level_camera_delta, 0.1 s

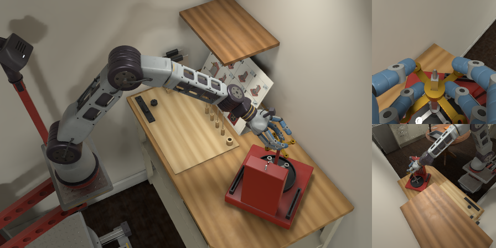R 293 1135 863, 75 58 -31, -37 -2 -93, 43, tips 18 -30 146, 18 30 147, -18 20 150, -18 -19 150. Base. Camera 1421, -4 77 64, 100 5 0

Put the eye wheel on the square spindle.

R499509500500500500501t500499501i500500500m500487496r500513496 B500500500
